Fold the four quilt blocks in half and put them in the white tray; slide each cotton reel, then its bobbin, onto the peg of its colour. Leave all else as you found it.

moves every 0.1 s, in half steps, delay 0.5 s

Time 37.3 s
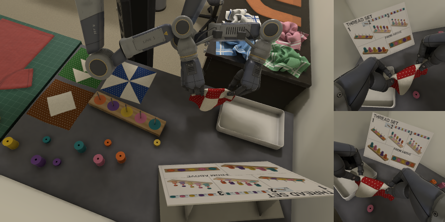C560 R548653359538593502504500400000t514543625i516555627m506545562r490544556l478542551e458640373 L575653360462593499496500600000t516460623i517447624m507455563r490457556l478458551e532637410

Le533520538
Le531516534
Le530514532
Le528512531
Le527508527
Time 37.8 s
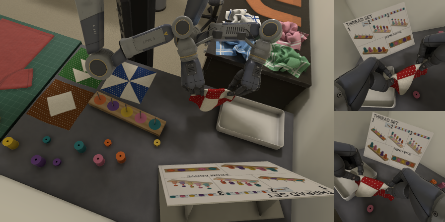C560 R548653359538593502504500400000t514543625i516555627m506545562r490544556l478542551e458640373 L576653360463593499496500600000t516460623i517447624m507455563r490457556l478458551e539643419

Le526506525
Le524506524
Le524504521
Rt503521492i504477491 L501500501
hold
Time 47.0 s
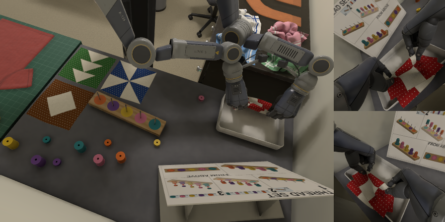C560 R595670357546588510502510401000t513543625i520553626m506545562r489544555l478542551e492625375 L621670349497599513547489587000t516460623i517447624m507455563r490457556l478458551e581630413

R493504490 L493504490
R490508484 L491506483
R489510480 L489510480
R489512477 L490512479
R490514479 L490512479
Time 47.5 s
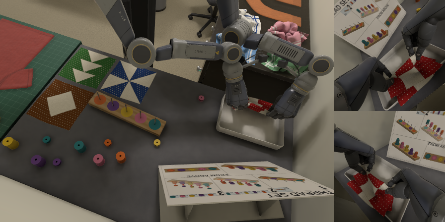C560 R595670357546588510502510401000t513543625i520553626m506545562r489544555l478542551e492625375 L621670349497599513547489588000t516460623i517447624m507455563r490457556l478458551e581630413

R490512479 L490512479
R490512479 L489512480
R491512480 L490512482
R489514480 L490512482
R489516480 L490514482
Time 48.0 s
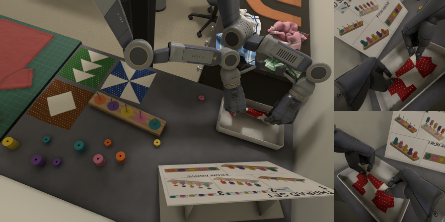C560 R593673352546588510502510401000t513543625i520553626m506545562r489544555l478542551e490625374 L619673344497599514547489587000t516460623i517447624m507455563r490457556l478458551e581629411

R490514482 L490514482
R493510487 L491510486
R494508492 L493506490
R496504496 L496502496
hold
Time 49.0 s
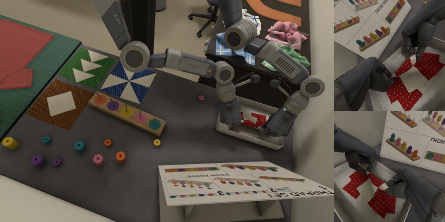C560 R590680343546588510502510401000t513543625i520553626m506545562r489544555l478542551e487627373 L616680335498599513547489587000t516460623i517447624m507455563r490457556l478458551e581625406

Lt499510501i498489501m500501510r500502509l501503507
Lt499512502i498487502
Lt500509501i499491501r500500504l500500504
Lt500503500i500497500
hold
Li500501500
hold
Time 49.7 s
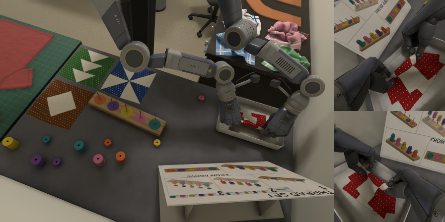C560 R590680343546588510502510401000t513543625i520553626m506545562r489544555l478542551e487627373 L616680335497599513547489587003t515466624i516440625m507457571r490460564l479461557e581625406

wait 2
L497492503
L497478503
L499466501
L499462499
L500468500
L506482503497500500500
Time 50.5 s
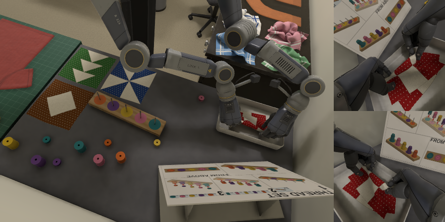C560 R590680343546588510502510401000t513543625i520553626m506545562r489544555l478542551e487627373 L616680335497599513547489587011t515472624i515435625m507457574r490460566l479461560e581625406

L517494506492498500500
L528502511487498499500
L531506514484496499500
L527508513487496499500
L517506508490498499500
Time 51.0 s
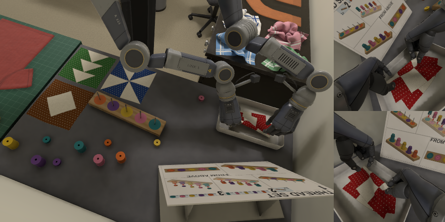C560 R590680343546588510502510401000t513543625i520553626m506545562r489544555l478542551e487627373 L617672335498599513547490588011t515472624i515435625m507457574r490460566l479461560e582624406

hold
hold
hold
hold
L497504503501498499500
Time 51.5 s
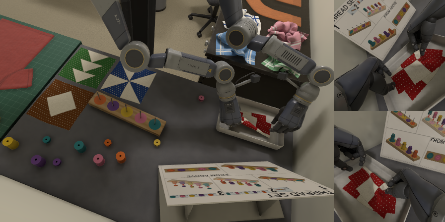C560 R590680343546588510502510401000t513543625i520553626m506545562r489544555l478542551e487627373 L624674337498600501545500589011t515471624i515435625m507457574r490460566l479461560e584626409

L499510504
L500516506499496499500
L500520506499494499500
L501522507501494499500
L503520506500494497500
L500516506500494497500
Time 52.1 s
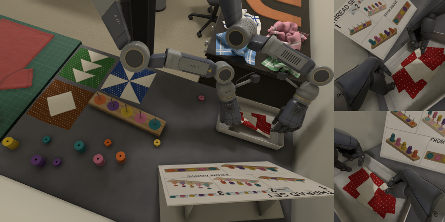C560 R590680343546588510502510401000t513543625i520553626m506545562r489544555l478542551e487627372 L625675337499600501544500590011t515471624i515435625m507457574r490460566l479461560e583626410

L499510504
L497504503
hold
hold
hold
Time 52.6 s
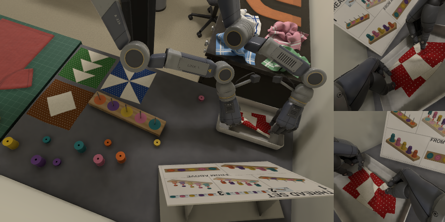C560 R590680343546588510502510401000t513543625i520553626m506545562r489544555l478542551e487627373 L626681338500600501540499592011t515471624i515435625m507457574r490460566l479461560e582628411

L497500500
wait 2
L497500503t500495499i500504499r500500499l500500499
Lt501491498i501508498m500500497r500500497l501500497
Lt501490497i501510497
L499500501t501493498i501506498m500500497r500500497
L497500500t500499500i500501500m500500497r500500497l500500498
Lt499503502i499496502m500500497l500500498
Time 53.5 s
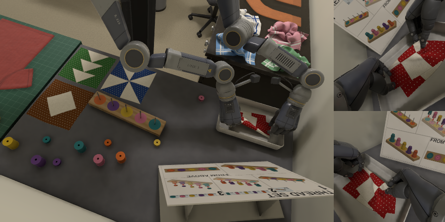C560 R590680343546588510502510401000t513543625i520553626m506545562r489544555l478542551e487627373 L626682339500600501539499592010t515471624i515436625m507457574r490460566l479461560e582628411

Lt499505502i499495502m500500497r500500497l500500498
Lm500499498r499499498l500499499
Lt500504502i499495502m500500501r499499500l500499500
Lt500504501m499500503r500500503l500500502
L497502503m499500504r500500504l500501503
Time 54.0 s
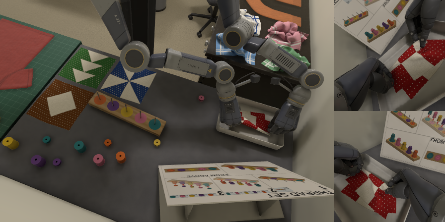C560 R590680343546588510502510401000t513543625i520553626m506545562r489544555l478542551e487627373 L626682339500600501539499592000t516462622i517445623m507457569r491460562l479461556e582628412

L497504503t500502501i500498501m500500504
Lr500500502l500500502
hold
Lt500499500
Lr500500501
Li500499500
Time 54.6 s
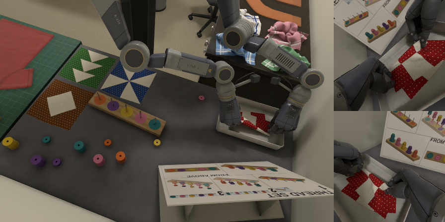C560 R590680343546588510502510401000t513543625i520553626m506545562r489544555l478542551e487627373 L626682339500600501539499592003t515467624i516442625m506457570r490459563l479460556e582628412

L496504504
L494502506
L494502509500498500500
L493502513
L492502514500496500500
L493502516500492500500
L493502516501490501500
L492502514501490501500
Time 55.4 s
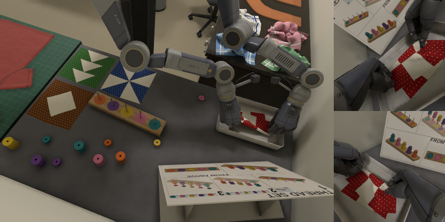C560 R590680343546588510502510401000t513543625i520553626m506545562r489544555l478542551e487627373 L626682339500600501538499592003t515466624i516441625m507457573r490459565l478460558e582629412

L493502513500492500500
L494502509500492500500
hold
L496502504
hold
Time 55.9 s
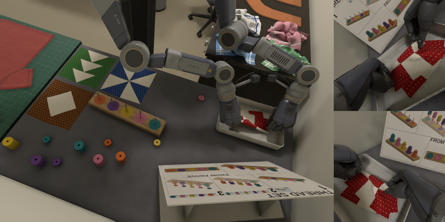C560 R590680343546588510502510401000t513543625i520553626m506545562r489544555l478542551e487627373 L625682342500600501533499595002t515465624i516441625m507457573r490459565l478460558e579632414

hold
R499498501 L497502506
L496502510501498501500
R500498503 L494502511501496501500
R501498504 L494502511500494500500
R501498504 L494502514500494500500
R501498504 L494502514501494501500
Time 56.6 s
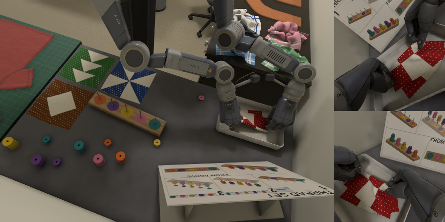C560 R590680343546588510502510401000t513543625i520553626m506545562r489544555l478542551e487627373 L624682343500600500528500596002t515465624i516441625m507457573r490459565l478460558e577634416

L494502514501494501500
R500498503 L494502514501494501500
R500498503 L494502511501494501500
R500498503 L494502509
hold
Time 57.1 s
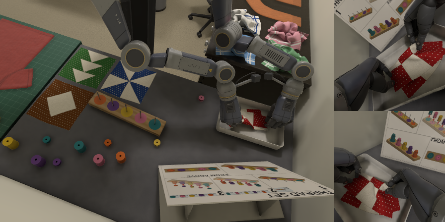C560 R591680344546588510502510401000t513543625i520553626m506545562r489544555l478542551e488626373 L624682345500600500525500597002t515465624i516441625m507457573r490459565l478460558e575636418

hold
hold
hold
L497500503e497498492
Le489496480
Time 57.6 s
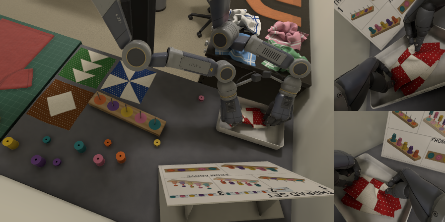C560 R591680344546588510502510401000t513543625i520553626m506545562r489544555l478542551e489626373 L623682348498600501520499598002t515465624i516441625m507457573r490459565l478460558e573638420

Le481492470
Le481490468
Le481488468
Le483486466
Le483484466
Le484482465
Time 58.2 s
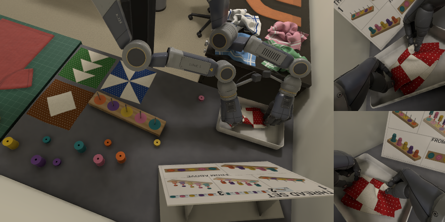C560 R592680344546588510502510401000t513543625i520553626m506545562r489544555l478542551e489626373 L623682348498600501520499598002t515465624i516441625m507457573r490459565l478460558e572638418

L499500501e484480465
Le487478465
Le487476465
Re503492494 Le488474466
Le491476472
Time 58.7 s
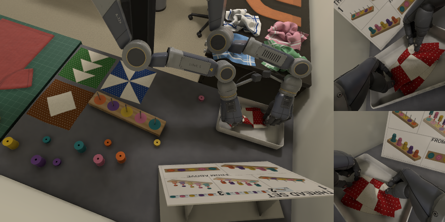C560 R591680344546588510502510401000t513543625i520553626m506545562r489544555l478542551e489626373 L623682348498600501520499598002t515466624i516441625m507457573r490459565l478460558e566635409

L499502501
hold
hold
R497500506
R497500509 L503502500500502500500
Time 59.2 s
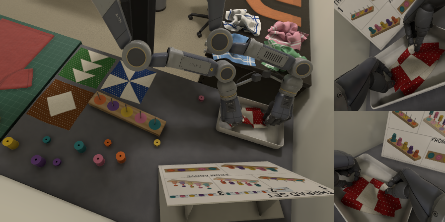C560 R592680344546588510502510401000t513543625i520553626m506545562r489544555l478542551e489625372 L623682348498600501520499598002t515466624i516441625m507457573r490459565l478460558e562628399

R497498511 L506502500500506500500
R499498513 L510502501500508500500
R497498514 L510500501500508500500
R497498514 L509500503500506500500
R497500514 L510502504500506497500
R499500516 L509502506500506497500
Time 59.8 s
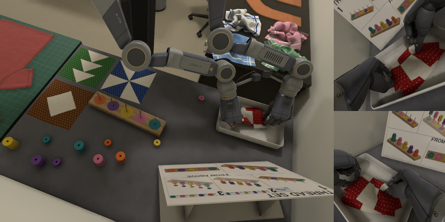C560 R591680345546588510502510401000t513543625i520553626m506545562r489544555l478542551e489626372 L623682348498600501521499598002t516466624i516441625m507457573r490459565l478460558e562627398

R500498514 L509500506500506500500
R500498514 L509502506500506500500
R500500514 L509502508500506500500
R499500513 L507502510500506500500
R499498510 L506502508501506499500
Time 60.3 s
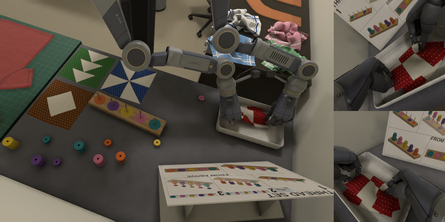C560 R591680349546588510502510401000t513543625i520553626m506545562r489544555l478542551e488627374 L626682348498600501528499596002t516465624i516441625m507457573r490459565l478460558e567625398

R500498508 L504502507
hold
L500502506499500499500
R497498500
hold
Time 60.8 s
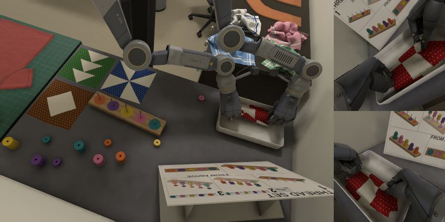C560 R592680352546588510502510401000t513543625i520553626m506545562r489544555l478542551e489627375 L628682349498600501534500594002t516465624i516441625m507457573r490459565l478460558e570624398

L500502503
R497498497 L499502499
R496498493 L497502494
R496498487 L496502487
R496498484 L493502482
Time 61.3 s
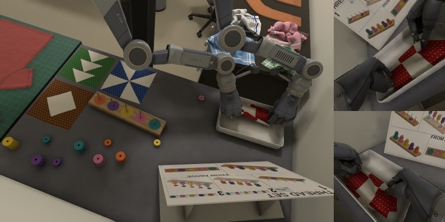C560 R592680353546588510502510401000t513543625i520553626m506545562r489544555l478542551e489627375 L628682350499600501535500594002t515465624i516441625m507457573r490459565l478460558e571624399

R494498483 L491502480
R491498483 L493502482500500500500
R493498484 L493502482
R494498483 L493502482
R494498483 L491502480
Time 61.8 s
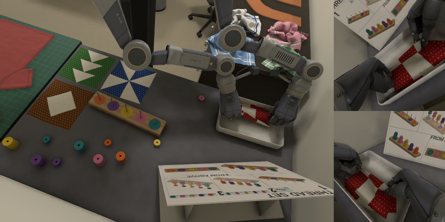C560 R592680351546588510502510401000t513543625i520553626m506545562r489544555l478542551e489627374 L628682348499600501535499594003t515467625i516441625m507457573r490459565l478460558e571623398

R494498486 L493502482
R494498489 L494502486
R496498490 L496502490
hold
L497502500
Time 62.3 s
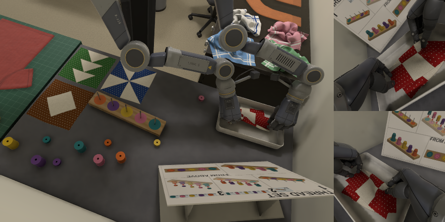C560 R590679346546588510502510401000t513543625i520553626m506545562r489544555l478542551e487627373 L626682343499600502535499594003t515467625i516441625m507457573r490459565l478460558e571622397

hold
hold
L499498501t500501500i499498501m500500501
L499494501t500506500i499492501l501500501
L499490501t500513500i499486501r500500501
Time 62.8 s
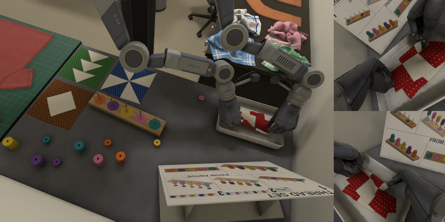C560 R590679344546588510502510401000t513543625i520553626m506545562r489544555l478542551e487627372 L625682339499600501535499594003t515467625i516441625m507457573r490459565l478460558e572621396

L499488501t500513500i499486500m499500501
L496488501
L496490501
L497494500t500502500i500499500
L499496499
L497496497
hold
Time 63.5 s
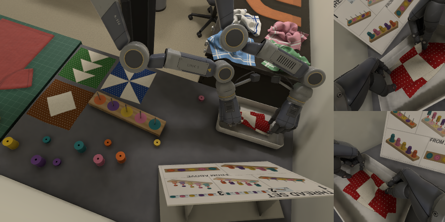C560 R590679344546588510502510401000t513543625i520553626m506545562r489544555l478542551e487627372 L625680339499600501535499594022t515479625i515427626m506457574r490459566l479460559e571621396

L496498499
hold
hold
hold
L497498506t500496499i500504499
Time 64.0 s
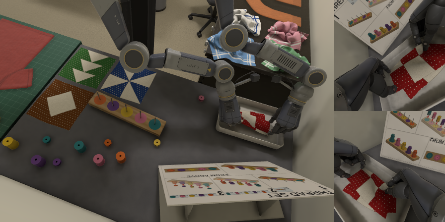C560 R590679344546588510502510401000t513543625i520553626m506545562r489544555l478542551e487627372 L625679339499600501535499594026t515481625i515425626m506457574r490459566l479460559e571621396

L499500510500500497500t501488498i501511498m500500498r500500498l500500499
L497502511t500495499i500504499m501500500r500501500l500501500
L497504511500500497500t501489498i501511498m500500498r500500498l500500498
L497508509t499505501i499496501m500500501r500500501l500500501
L499508504
L499506501
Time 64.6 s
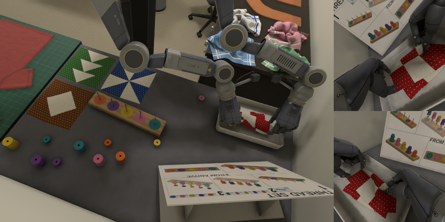C560 R590679344546588510502510401000t513543625i520553626m506545562r489544555l478542551e487627372 L625680339499600501535499594023t515479624i515427625m506457574r490459566l479460559e571621396

L499506501
hold
hold
Li500498501
Li500497501
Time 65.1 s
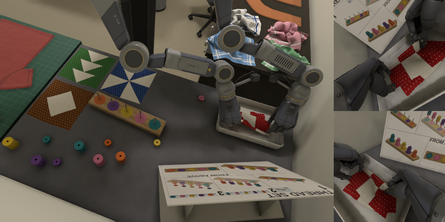C560 R590679344546588510502510401000t513543625i520553626m506545562r489544555l478542551e487627372 L625682341500600501535499594020t515477624i515430625m506457574r490460566l479461560e570622397

Lt501496500i500501500
Lt501495500i500504500
Lt500495500
Lt500496500
Lt500496500i500504500
Li500504500
Lt500496500i500504500
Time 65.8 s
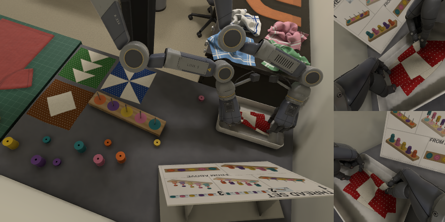C560 R590679344546588510502510401000t513543625i520553626m506545562r489544555l478542551e487627372 L625682341500600501535499594020t515478624i515430625m506457574r490460566l479461560e570622397

Li500504500
Lt500497500i500504500
Lt500497500i500504500
Lt499496500i500504500
Li500504500
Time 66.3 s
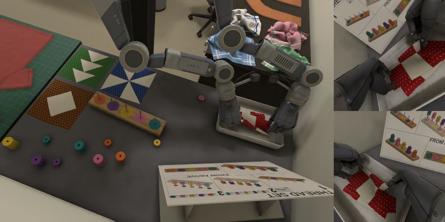C560 R590679344546588510502510401000t513543625i520553626m506545562r489544555l478542551e487627372 L625682340500600501535499594011t515471624i515434625m506457574r490460566l479461560e570622397

Lt500496500i501504500
Lt500496500i500504500
Lt500496500i500504500
Lt500496500i500504500
Lt500496500i500504500
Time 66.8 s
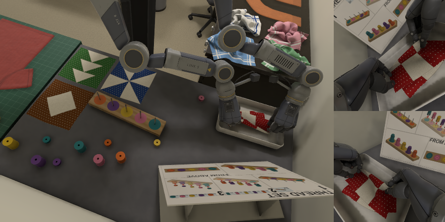C560 R590679344546588510502510401000t513543625i520553626m506545562r489544555l478542551e487627372 L625682340500600501535499594003t515466624i516440625m506457574r490460566l479461560e570622397

Lt500496500i501504500
Lt500495500i501505499
Lt500494500i501506499
Li501506498
Lt501488495i502513495m500500499r500500499l500500499
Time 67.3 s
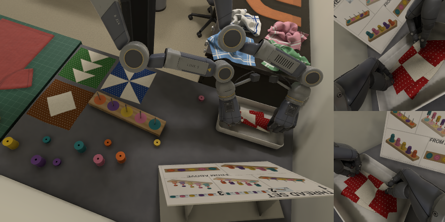C560 R590679344546588510502510401000t513543625i520553626m506545562r489544555l478542551e487627372 L625682340500600501535499594000t515460624i516446626m506457574r490460566l479461560e570622397

Lt503473489i505526488m500500497r500500497l500500497
Lt505462481i507535479l501500497
Lm500500497r500500497
Li507533480m500500497r500500497l501499498
Lm500500497l500500498
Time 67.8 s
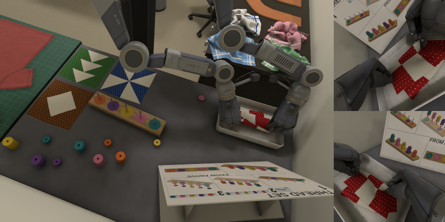C560 R590679344546588510502510401000t513543625i520553626m506545562r489544555l478542551e487627372 L625682341500600501535499594000t514458626i517448626m506457574r490460566l479461560e570622397

Lm500500497r500500497l500500498
Lm500500497r500500497l500500498
Lm500500497l500499498
Lt510465483m500500497r500499497l500499498
Lt511471486i505520486m500500497l500499498
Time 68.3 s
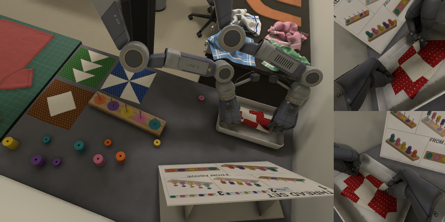C560 R590679344546588510502510401000t513543625i520553626m506545562r489544555l478542551e487627372 L625682341500600501535499594000t510456625i517452625m506457569r490460562l479460556e570622397

Lt510472486m500500497
Lr499499499l500499499
Lm501501498l500499499
Lr499499499
Lr500498499
